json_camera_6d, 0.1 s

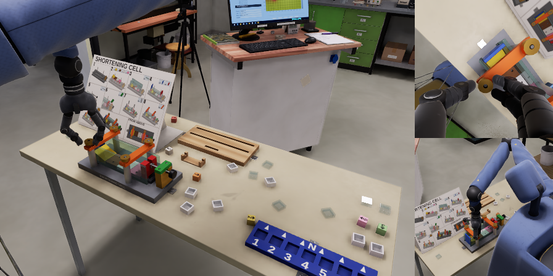R -415 3 1088, 1 85 53, 97 -14 19, 32, tips 0 -28 176, 15 26 178, -15 26 178. Base. Camera 727, 2 -85 -53
{"arm": {"position": [-0.415, 0.003, 1.088], "rotation": [-0.238, -0.515, 0.824, 0.971, -0.138, 0.194], "gripper": 0.032, "thumb": [0.000, -0.028, 0.176], "index": [0.015, 0.026, 0.178], "middle": [-0.015, 0.026, 0.178]}, "base": [0.000, 0.000, 0.000]}

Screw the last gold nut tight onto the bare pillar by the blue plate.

{"arm": {"position": [-0.415, 0.003, 1.088], "rotation": [-0.610, -0.429, 0.667, 0.793, -0.338, 0.508], "gripper": 0.032, "thumb": [0.000, -0.028, 0.176], "index": [0.015, 0.027, 0.178], "middle": [-0.015, 0.026, 0.178]}, "base": [0.000, 0.000, 0.000]}
